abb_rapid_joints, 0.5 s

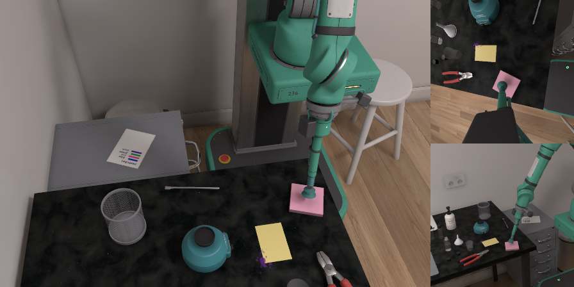R joints 13 -5 36 120 -3 12 61, 482 -96 783, 31 -7 -95, -93 -24 -28, 40. Torso joints 494. Camera 997 -400 1571, -66 11 -74, 16 99 0
MoveAbsJ [12.9,-4.7,36.3,120.0,-2.7,11.7,60.5], vmax, fine, tool0;
g_MoveTo 40.0;
Set_torso [494.3];

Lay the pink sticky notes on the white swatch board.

MoveAbsJ [13.0,-0.3,37.9,117.4,-1.1,11.5,59.0], vmax, fine, tool0;
